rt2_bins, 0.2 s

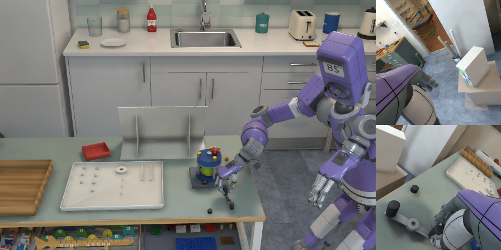R 466 -156 37, 0 0 -100, 100 -8 0, 10, tips 15 36 124, 23 61 126, 5 60 125, -10 43 56. L 362 385 397, 0 0 -100, -94 -34 0, 96, tips 15 12 123, 21 -106 124, 4 -106 125, -13 -107 122. Base. Camera 1018 1305 1169, -22 -86 -47, -97 24 2

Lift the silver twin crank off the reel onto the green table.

0 128 128 121 128 128 128 255 128 128 128 128 128 128 128 128 128 128 128 128 128 128 128 128 128 128 0 128 128 128 128 128 128 128 128 128 128 128 128 128 128 128
